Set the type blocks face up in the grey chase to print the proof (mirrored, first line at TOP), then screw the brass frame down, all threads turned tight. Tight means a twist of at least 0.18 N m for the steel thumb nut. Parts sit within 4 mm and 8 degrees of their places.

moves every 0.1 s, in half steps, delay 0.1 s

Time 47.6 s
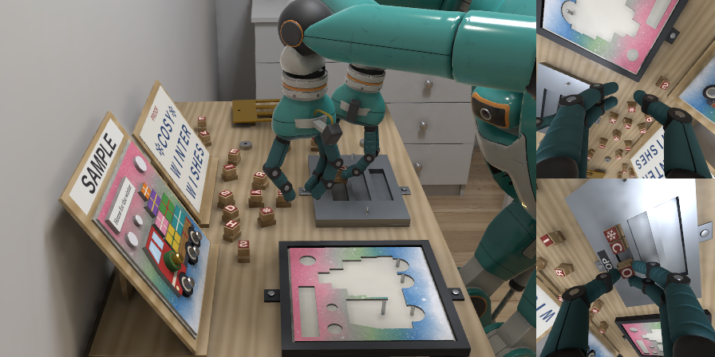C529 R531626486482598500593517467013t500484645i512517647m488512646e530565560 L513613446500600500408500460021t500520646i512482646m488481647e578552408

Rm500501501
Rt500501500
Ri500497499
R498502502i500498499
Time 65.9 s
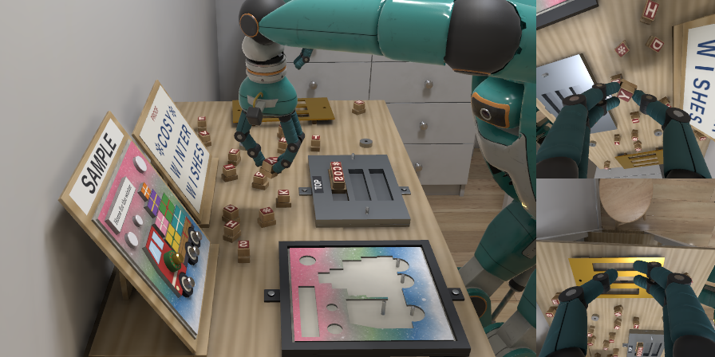C529 R512614589500600500599500510021t500480646i512518647m488519647e563559644 L504617476501600506412498547016t500517646i512484647m488485647e563551427

L541500501489586518500t500498499
L539500503487586516500
L539500503486586515500
L539500503484584513500
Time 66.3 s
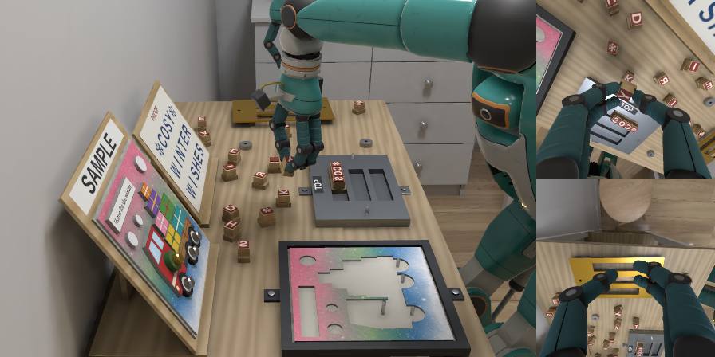C529 R512614589500600500599500510021t500480646i512518647m488519647e563559644 L512617477490600500460496591016t500517646i512484647m488485647e568549421

L539500503482586511500e517488483
L539500503477586510500e516484487
L541500501475586508500e514486489
L541500503475586508500t500498499
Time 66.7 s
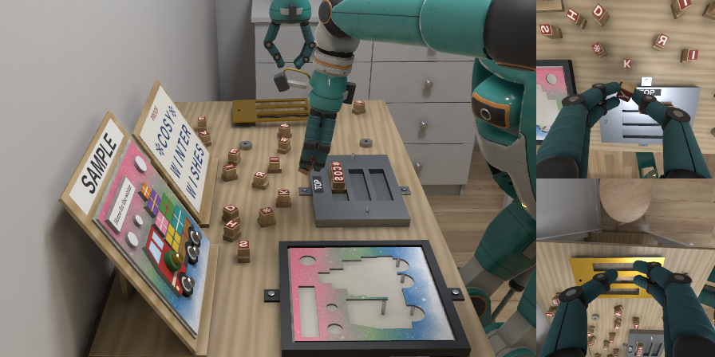C529 R512614589500600500599500510021t500480646i512518647m488519647e563559644 L522617477479598493531513594016t500517646i512484647m488485647e571546418

L539502503473584507500
L539500503470582505500
L539500501468582503500i500503499e508484501
L535514502470572503500
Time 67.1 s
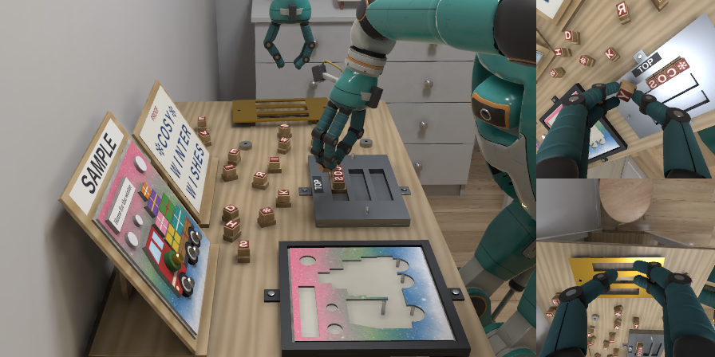C529 R512613589500600500599500510021t500480646i512518647m488519647e563559644 L530617477469594488578532554016t500517645i512484647m488485647e574544416

L527538502476556502500
L516552501484536499500t500498500
L506544501
L502528500
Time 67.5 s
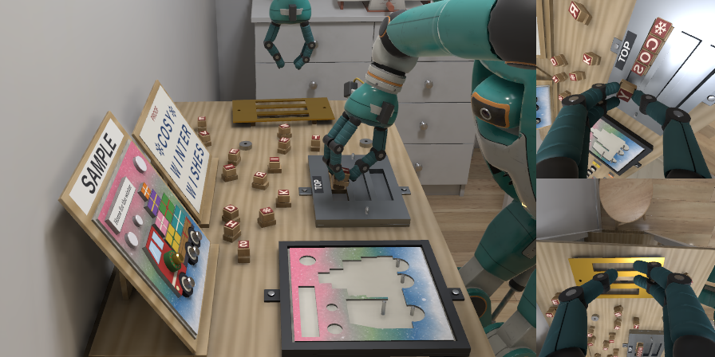C529 R512614589500600500599500510021t500480646i512518647m488519647e563559644 L533626478466593486587536532016t500517646i512484647m488485647e571547417

L500512500
hold
hold
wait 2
L500504510496496499500t500498499
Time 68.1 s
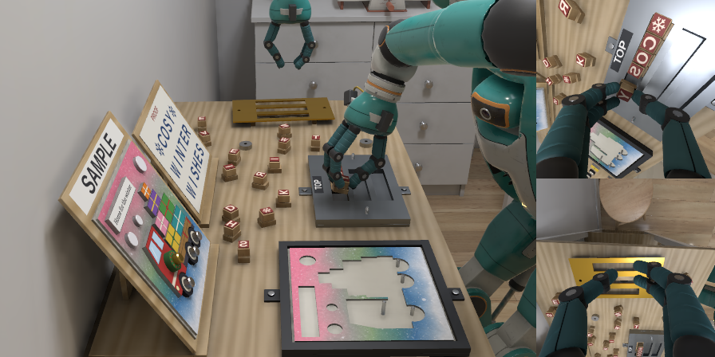C529 R512614589500600500599500510021t500480646i512518647m488519647e563559644 L533627478467593486587536533015t500517646i512484647m488485647e571548417

L499508520493494497500
L499510516
L499508506498498500500
L502506500500500498500
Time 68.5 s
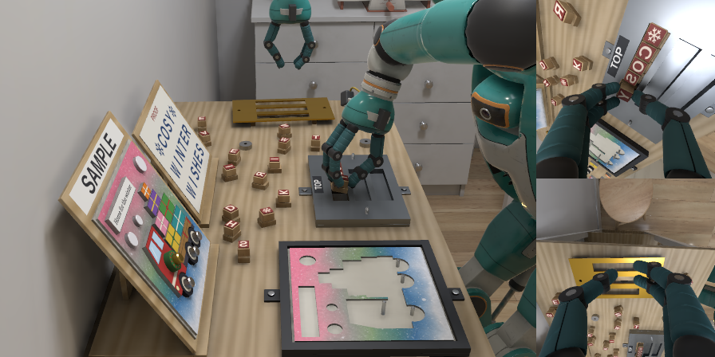C529 R512614589500600500600500510021t500480646i512518647m488519647e563559644 L533628480468593482587536534015t500517646i512484647m488485647e567549422

L502504500499500494500i500504499
L498502500499500484500
L494500501500500474500
L494502501500500476500
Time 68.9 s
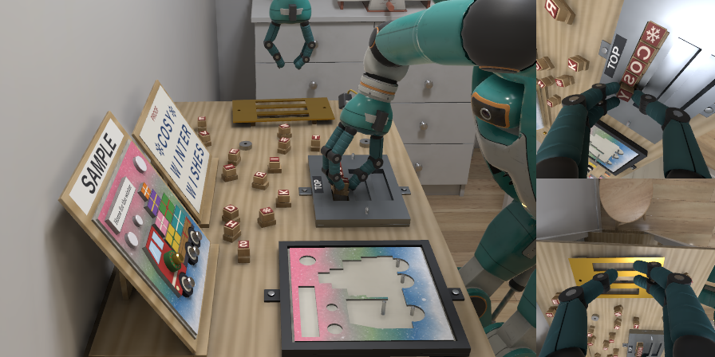C529 R512614589500600500599500510021t500480646i512518647m488519647e563559644 L533629480479596481590526534015t500517646i512485647m488485647e566549423

L496506501502500486500
L496508503501500494500
L498506502499500496500
hold
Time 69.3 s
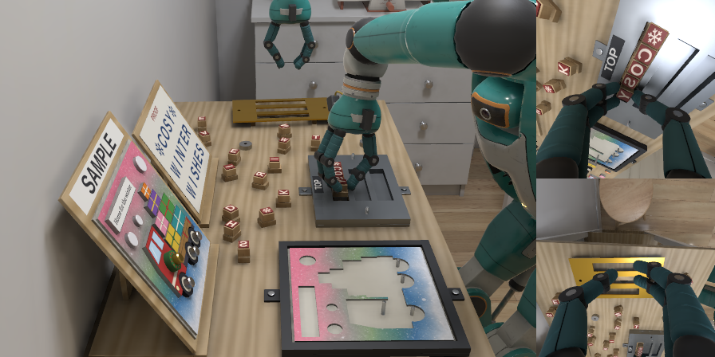C529 R512614589500600500599500510021t500480646i512518647m488519647e563559644 L532630481486597481592519534015t500517646i512485647m488485647e565551424

L500502500
hold
hold
Lt500501499i500500498m500497500
hold
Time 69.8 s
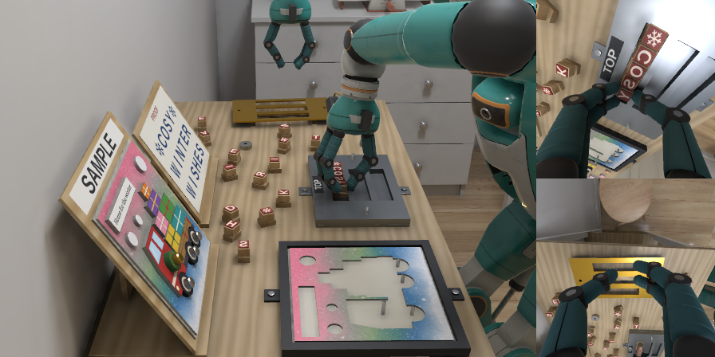C529 R512614589500600500599500510021t500480646i512518647m488519647e563559644 L532631481487597481592519534016t500517645i512484647m488484647e565551424

Lt500502500i500500499
Li500499500
L500496500
L500482500t500502500e506482501
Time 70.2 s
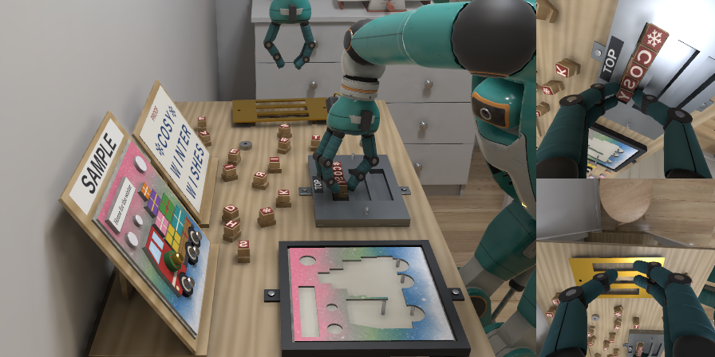C529 R512614589500600500599500510021t500480646i512518647m488519647e563559644 L532630481487597481592519534019t500518645i512483646m488482647e565551424

L498462500500498502500t500501500i500499501
L495440497502486502500
L489428494507472503500i500499501
L480450487511448506500
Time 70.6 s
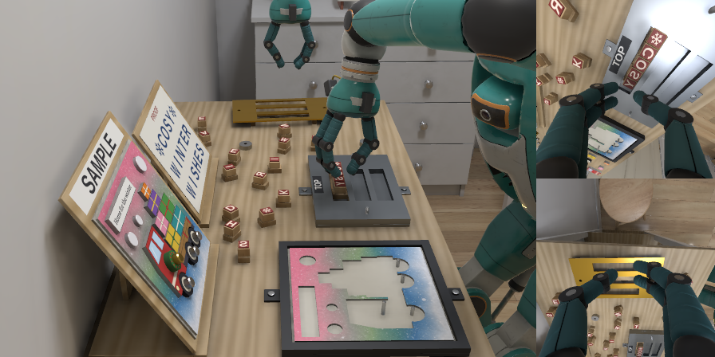C529 R512613589500600500599500510021t500480646i512518647m488519647e563559644 L531619480487598482588520544020t500519645i512482646m488482647e568545423

L473482482514428508500
L468498479515420507500e505502491
L466500479515418507500e505498493
L466500479514418508500e502500498
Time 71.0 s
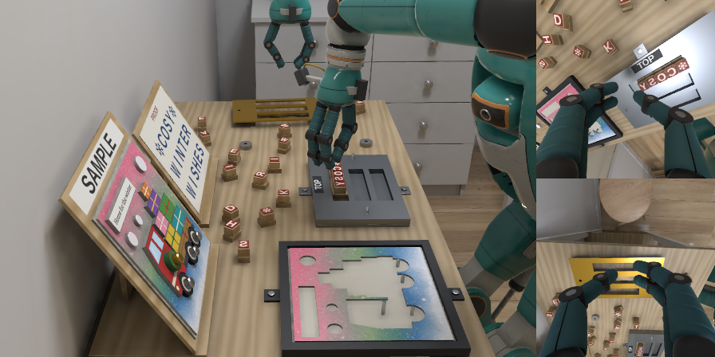C529 R512613589500600500599500510021t500480646i512518647m488519647e563559644 L523616476491599487541516590021t500519645i512482647m488482647e569544422

L466502481513418506500e500504498
L466500481513420504500e500504498
L466498479511418504500
L468500479511418504500
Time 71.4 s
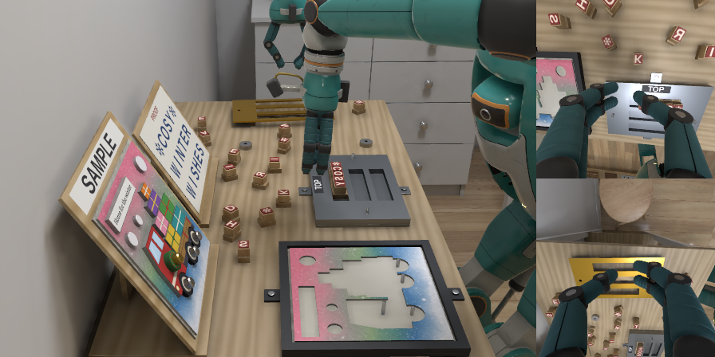C529 R512614589500600500599500510021t500480646i512518647m488519647e563559644 L516616471494599491480508598021t500519645i512482647m488482647e569545421

L468500481511418502500
L468500479510418500500
L468502481508416501500e493500509
L466500479508416501500e493500509
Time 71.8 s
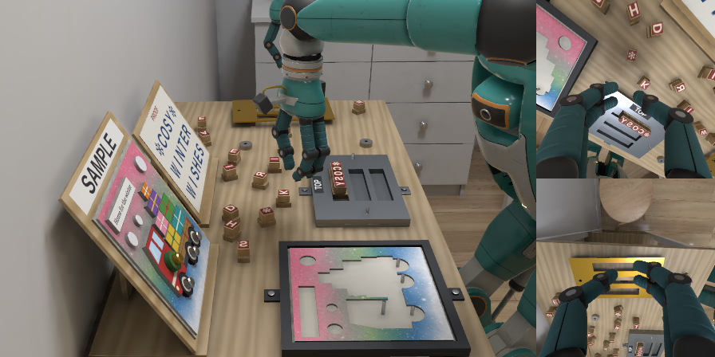C529 R512613589500600500599500510021t500480646i512518647m488519647e563559644 L510617468497600494432502573021t500519645i512482647m488482647e568546422

L466498481508418501500e495502507
L468502481508418497500e492504512
L468502481506422497500
L473510482504430497500
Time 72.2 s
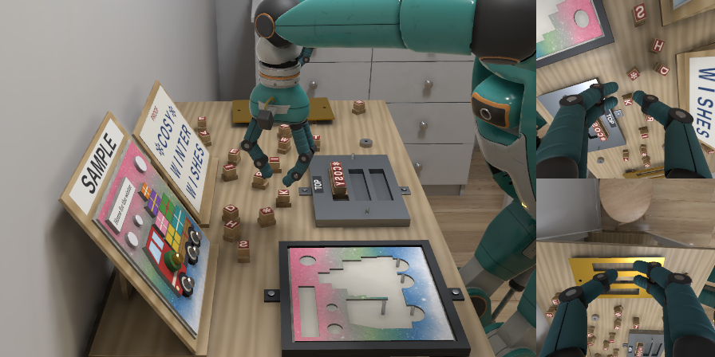C529 R512614589500600500599500510021t500480646i512518647m488519647e563559644 L503617464500600499402501520021t500519645i512482647m488482647e566547425

L480522487504444497500
L487528494502468500500
L495528497500486500500
L500516500
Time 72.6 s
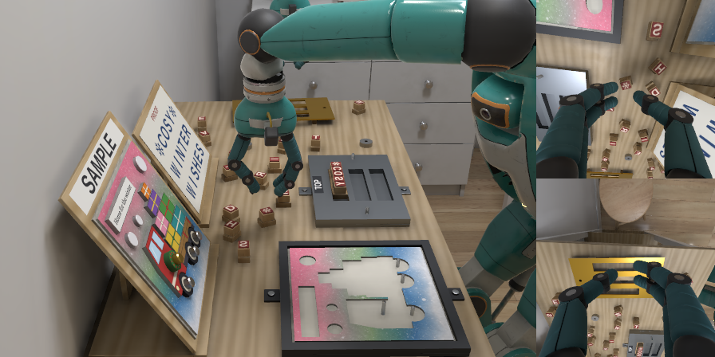C529 R512614589500600500599500510021t500480646i512518647m488519647e563559644 L500622462501600501400502492021t500519645i512482647m488482647e564550426

hold
L500500500
hold
hold
L500514500500502500500t500504501i500496500m500496500
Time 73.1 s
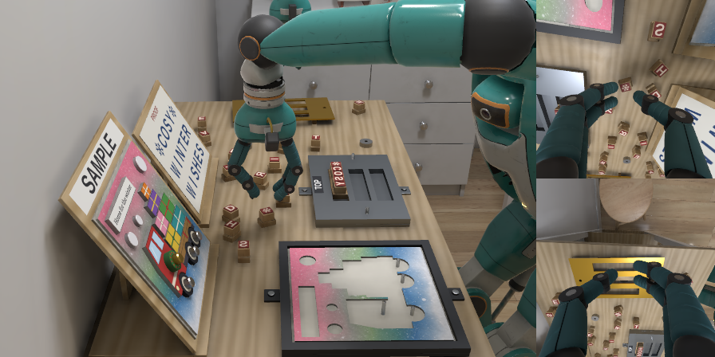C529 R512614589500600500599500510021t500480646i512518647m488519647e563559644 L500622462501600501400501492021t500519645i512482647m488482647e564550426

L500530500500504500500
L500540498
L498538498500502500500t500502500i500498500
L500530500
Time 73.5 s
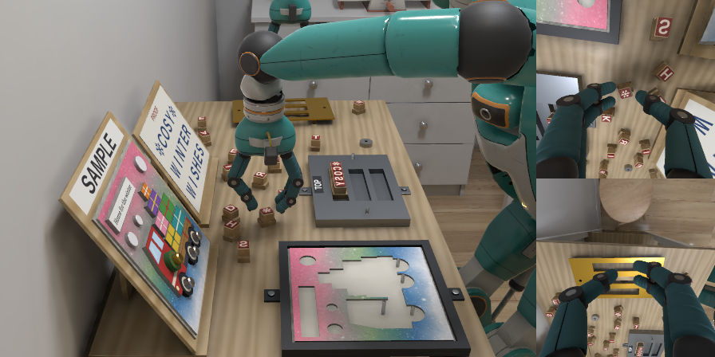C529 R512614589500600500599500510021t500480646i512518647m488519647e563559644 L500631462502600501400502495028t500523646i512478647m488478647e563554426

L500522500
hold
L500504500
hold
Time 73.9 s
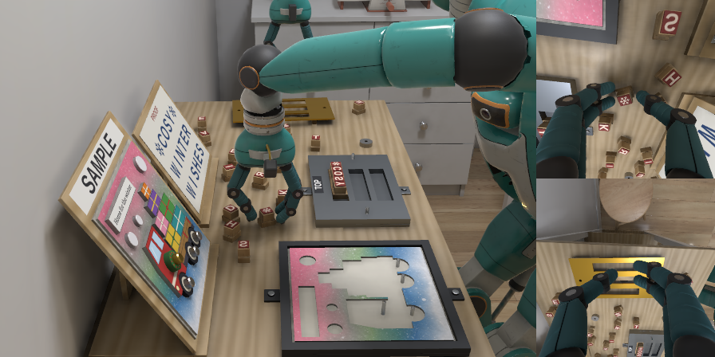C529 R512614589500600500599500510021t500480646i512518647m488519647e563559644 L500633462501600501400501494029t500524646i512478647m488478647e563556426

L500500500
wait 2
Lt500495500i500505500m500505500
hold
Lt500495500i500505500m500505500
Lt500496499i500503499m500503499
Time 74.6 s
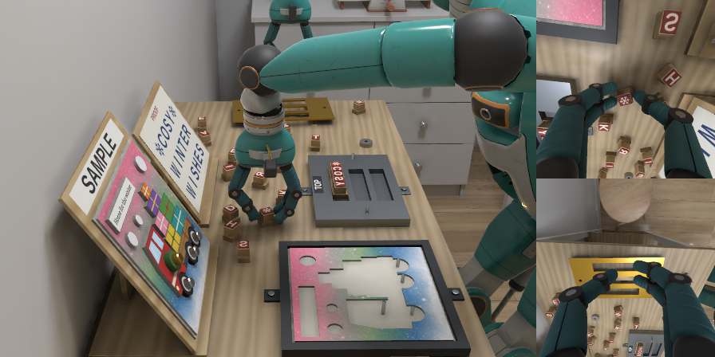C529 R512614589500600500599500510021t500480646i512518647m488519647e563559644 L500633462501600501400501494019t500519646i512482647m488482647e563556426

Lt500489496i500509497m500508497
Lt500497499i500503499m500503499
L500490500t500493498i500505499m500506499
L500470500t500490496i500506498m500510497
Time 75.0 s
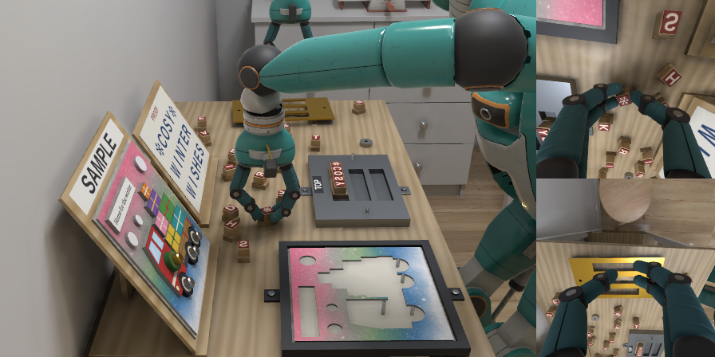C529 R512614589500600500599500510021t500480646i512518647m488519647e563559644 L500631462502600501400502495012t500514644i512488645m488483646e563555426

L502448502500502500500t500491496i500505498
L509432503500504502500t500493498i500503499m500509497
L532438511499512506500t500496499i500499501m500508498
L567456523498524513500t500498500i500498501m500507498e548450459
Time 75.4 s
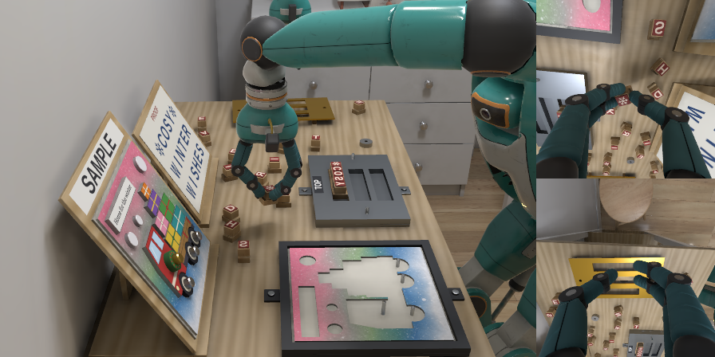C529 R512614589500600500599500510021t500480646i512518647m488519647e563559644 L505618463498600500400498501010t500514644i512491644m488483647e567548423

L595478532496534515500t500499500i500496502m500505499e555456452
L612490538495538517500t500501500e557464452
L608508538495538517500i500496501m500504499e548474461
L587534532496532513500m500503499e527490477
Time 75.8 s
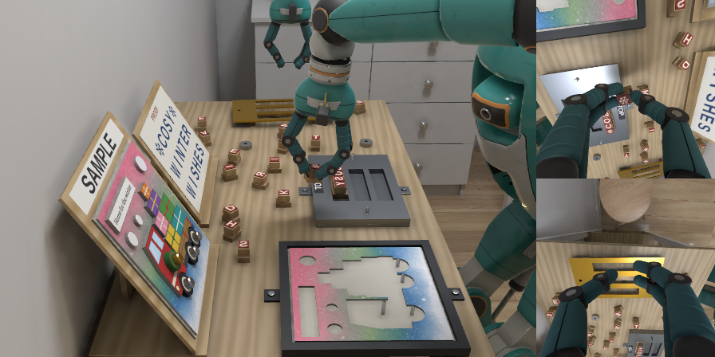C529 R513614589500600500599500510021t500480646i512518647m488519647e563559644 L527618471484599499405485529014t500516645i512487646m488484647e578540414

L556548521497520507500t500499500
L526542510
L507532503500502500500t500498499m500503499
L500514500
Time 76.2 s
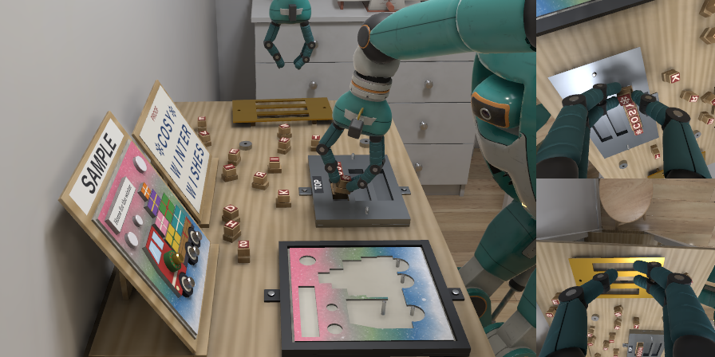C529 R512614589500600500599500510021t500480646i512518647m488519647e563559644 L532626473482598499408483535014t500516645i512486646m488484647e578542412

Lt500498499
L500500500t500497500i500501500
Lt500496499i500502500m500504498
hold
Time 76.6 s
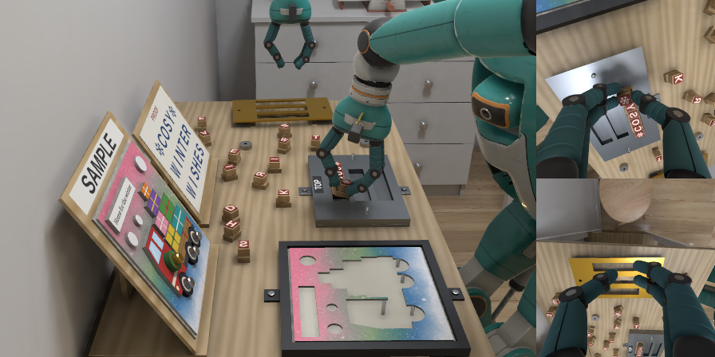C529 R512614589500600500599500510021t500480646i512518647m488519647e563559644 L532626473482598499408483535014t500516645i512487646m488484647e578542412

Lt500497499i500501500m500504499
Lt500499499i500499500m500503499
Lt500499500
L499500504500502500500t500499500m500503499
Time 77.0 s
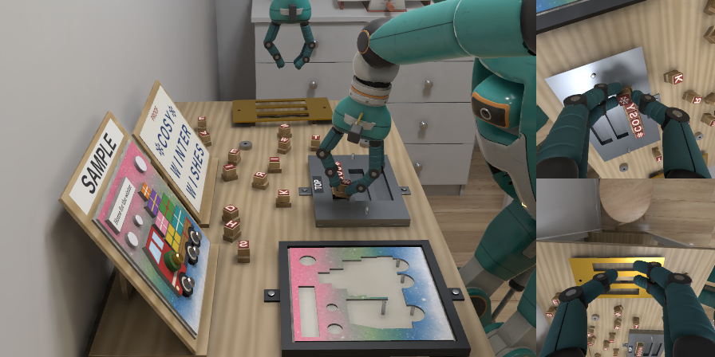C529 R512614589500600500599500510021t500480646i512518647m488519647e563559644 L532626473482598499408483535014t500516645i512487646m488484646e578542412

L496504513498506498500
L497508517497506496500
L498508511
L499506504500502500500t500499500i500499501m500502500
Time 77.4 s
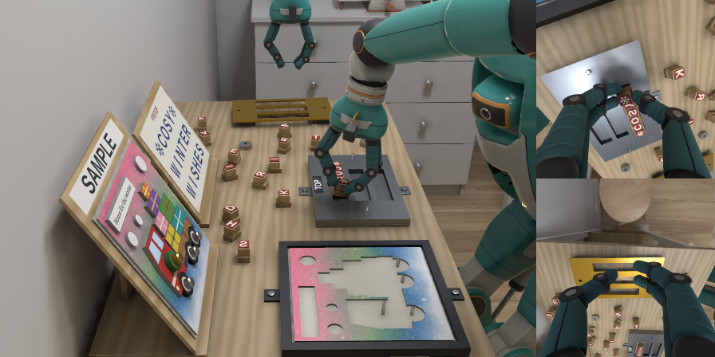C529 R512614589500600500599500510021t500480646i512518647m488519647e563559644 L531627476484599499409485538014t500516646i512486646m488484646e575543415

L498506500
L500508500
L502506500500500498500
L502504500500500490500
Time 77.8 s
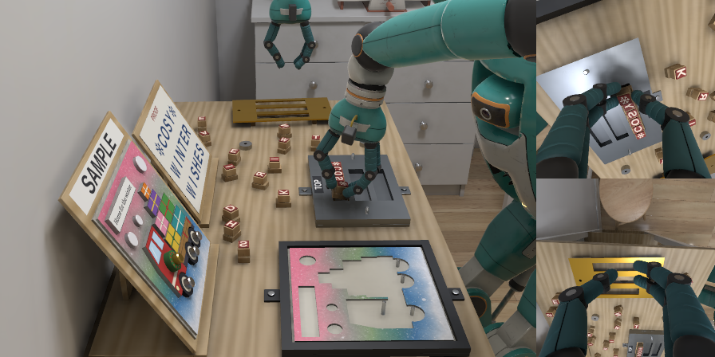C529 R512614589500600500599500510021t500480646i512518647m488519647e563559644 L531629476485599499409486538015t500517646i512485647m488484647e575543415

L498502498500500478500
L494502499500500474500
L494504501501500480500
L496506501500500488500
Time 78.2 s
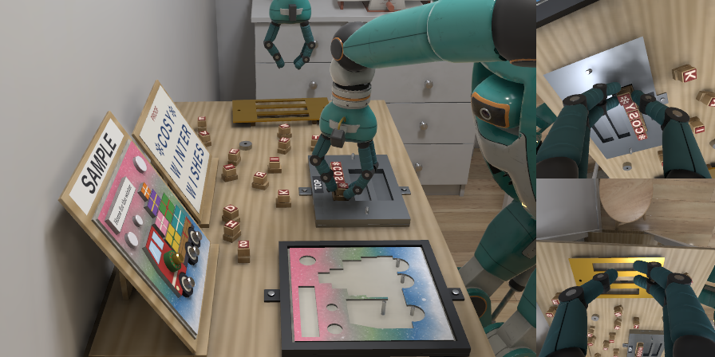C529 R512614589500600500599500510021t500480646i512518647m488519647e563559644 L531630476501600499408501538015t500517646i512485647m488484647e571546418

L498508500
L498508500500500498500
hold
hold
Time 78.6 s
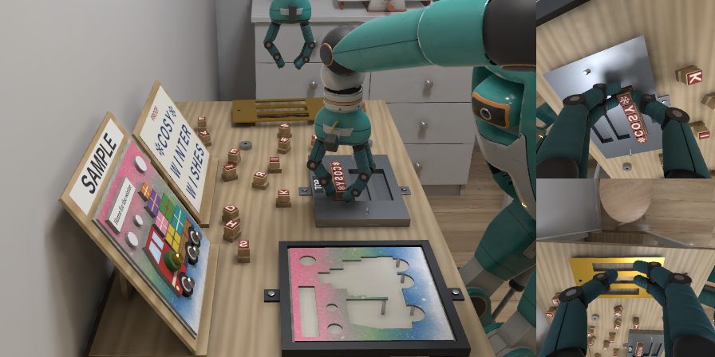C529 R512614589500600500599500510021t500480646i512518647m488519647e563559644 L530631476503600499408503538015t500517646i512485647m488484647e570547419

hold
Lt500499500m500501500
Lt500499500m500501500
Lt500501500i500499500m500499500
Lt500503500i500497500m500497500
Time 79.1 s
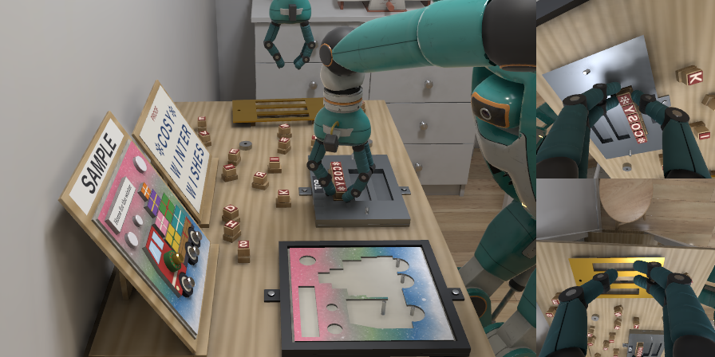C529 R512614589500600500599500510021t500480646i512518647m488519647e563559644 L530631476503600499408503538015t500517646i512485647m488483647e570547418

Lt500503500
Li500497500
Lm500500499
hold
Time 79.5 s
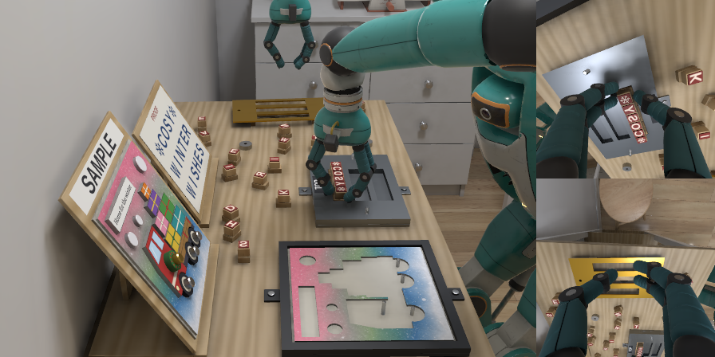C529 R512614589500600500599500510021t500480646i512518647m488519647e563559644 L530631476503600499408503538021t500520646i512482647m488481646e570547418

L500494500
L500476500t500500499
L501454506500504500500
L505436519500514500500e508468511
L509438543500532500500e498466527
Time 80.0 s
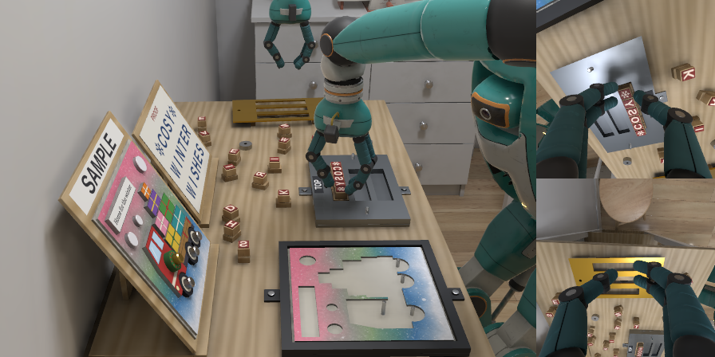C529 R512614589500600500599500510021t500480646i512518647m488519647e563558644 L531624476503600499409503540021t500520645i512482647m488482646e572543419

L515460579500556500500
L522486606502574500500
L524498616502580500500
L524500618502584502500
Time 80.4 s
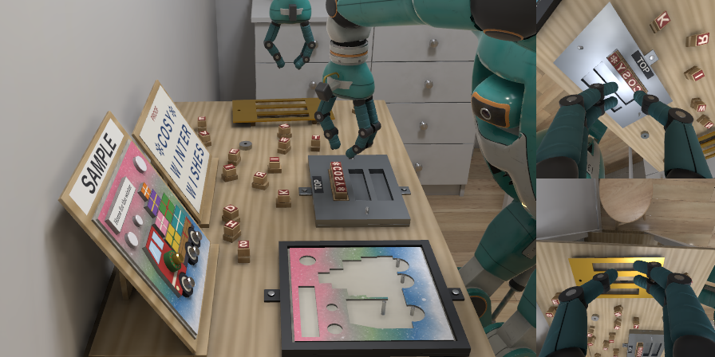C529 R512614589500600500599500510021t500480646i512518647m488519647e563559644 L534616495502600498435502576021t500520645i512482647m488482646e565541432

L524500616502584502500e464506587
L524500616502584500500
L524500618500584500500
L524500616500582502500
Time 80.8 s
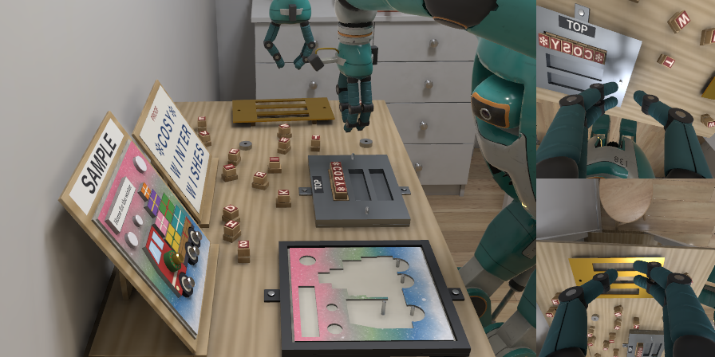C529 R512614589500600500599500510021t500480646i512518647m488519647e563559644 L540616523501600498501502600021t500520645i512482647m488482646e557544452

L524500616502582502500
L523500614502582502500
L523500614502582502500
L524500616500584500500e512518607
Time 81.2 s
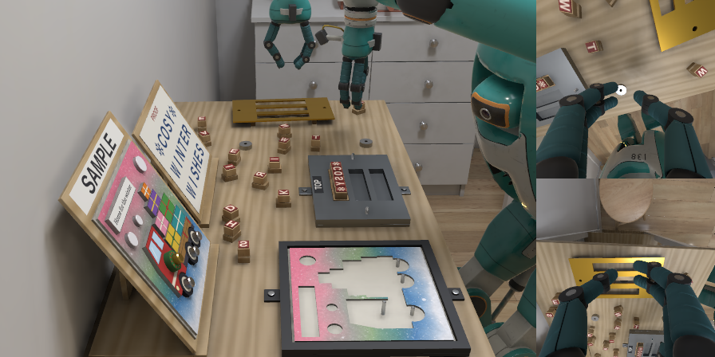C529 R512614589500600500599500510021t500480646i512518647m488519647e563559644 L545617545500600499552501585021t500520645i512482647m488482646e555549475

L523500614500584502500
L522504608500578502500
L519516588500564502500
L513526563500546502500
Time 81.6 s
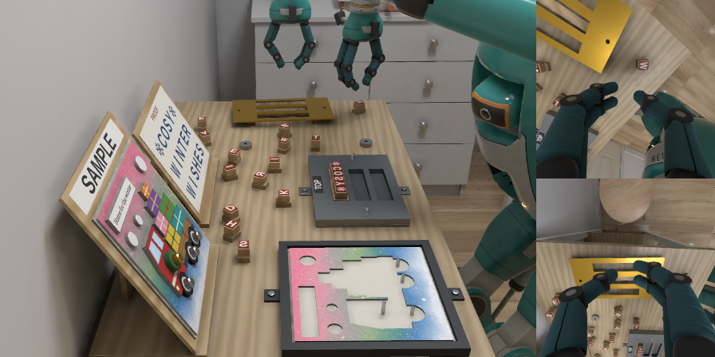C529 R512614589500600500599500510021t500480646i512518647m488519647e563559644 L550618571499600498593502536021t500520645i512482647m488482646e561554498

L505528532502524500500
L500524510502510500500
hold
hold
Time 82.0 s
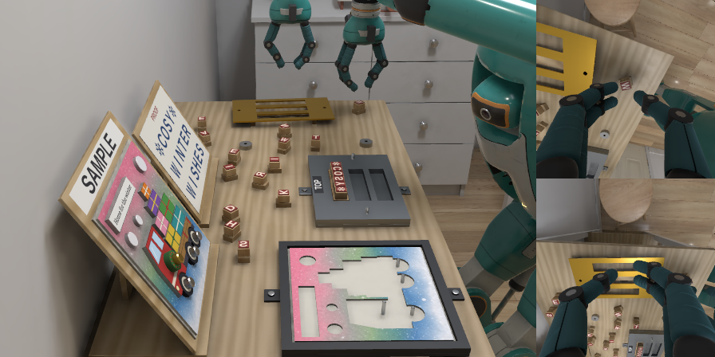C529 R512614589500600500599500510021t500480646i512518647m488519647e563559644 L551623576499600499597502525021t500520645i512482647m488482646e562558502

hold
L500500500
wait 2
L500514502t500504500i500496500m500496500
L501528504
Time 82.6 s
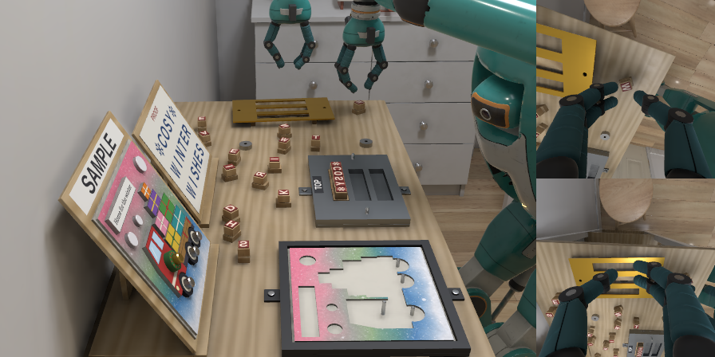C529 R512614589500600500599500510021t500480646i512518647m488519647e563559644 L551623576499600499597502525021t500520645i512482647m488482646e562558502

L501536504
L500538502
L500532500
L500520500
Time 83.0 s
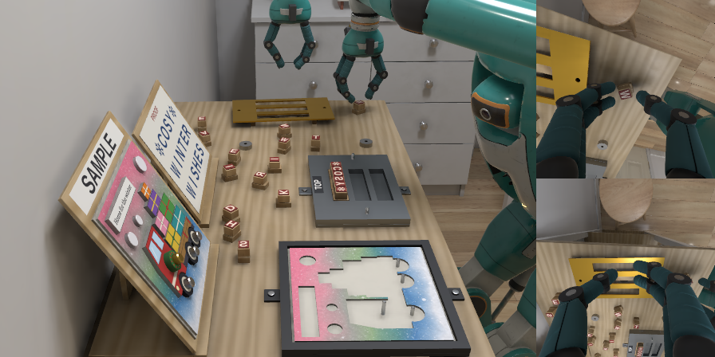C529 R512614589500600500599500510021t500480646i512518647m488519647e563559644 L551631576499600499597501525029t500524645i512478647m488478646e561562503

L500510500
hold
hold
hold
